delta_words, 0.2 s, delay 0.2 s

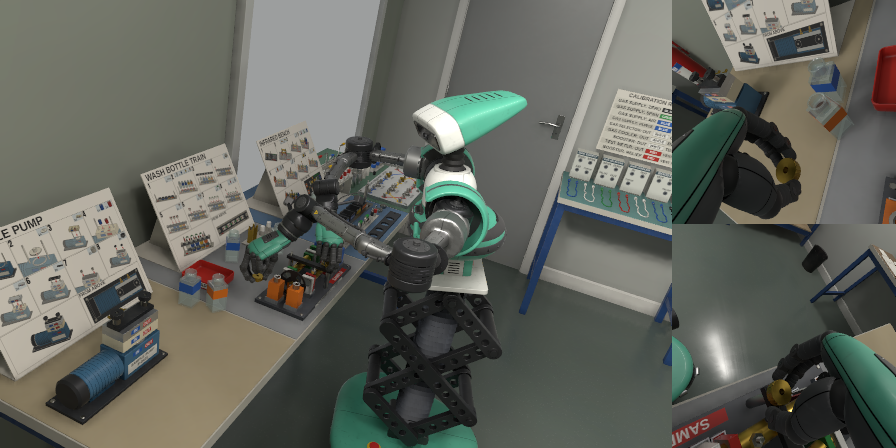R 113 787 1427, -1 100 1, 27 1 -96, 26, tips 15 26 124, 24 68 126, 7 68 125, -10 40 66, -21 39 60. L -76 746 1233, 0 100 -1, 93 0 37, 18, tips 14 -30 124, 23 -63 125, 6 -63 125, -10 -43 56, -22 -42 51. Base. Camera 882, 7 42 91, 99 -17 0

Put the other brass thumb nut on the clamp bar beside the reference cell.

R left 1 near 1 ccw 46 close 7t500505500i499500500m500497500r500499499l500500500 L right 0 close 15t503477492i499514495m500510496r500500500l500500500 B500500500
